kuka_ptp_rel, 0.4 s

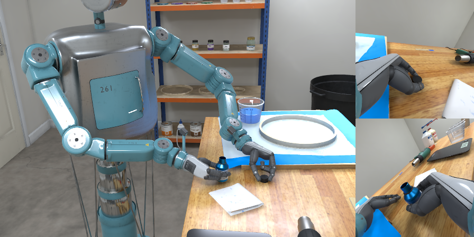R joints 39 -1 -70 68 -35 -34 157, 532 158 38, 35 88 -33, 91 -40 -8, 16, tips 11 22 124, 17 60 125, 6 46 60. L joints 44 45 -69 84 -11 -38 149, 611 262 12, 60 -52 -61, -67 -74 -2, 11, tips 17 -28 124, 16 -62 125, 7 -45 63. Torso joints 396. Camera 1312 -589 660, -75 54 -37, 60 80 -4

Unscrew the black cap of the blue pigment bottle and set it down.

R: PTP_REL {A1 -0.05, A2 -0.05, A3 0.04, A4 -0.14, A5 -0.15, A6 0.10, A7 0.10}
R: GRIP(1.6)
L: GRIP(0.0)
L: SET_thumb({thumb_x -0.7, thumb_y 4.5, thumb_z 1.1})
L: SET_index({index_x -1.1, index_y -5.3, index_z 2.5})
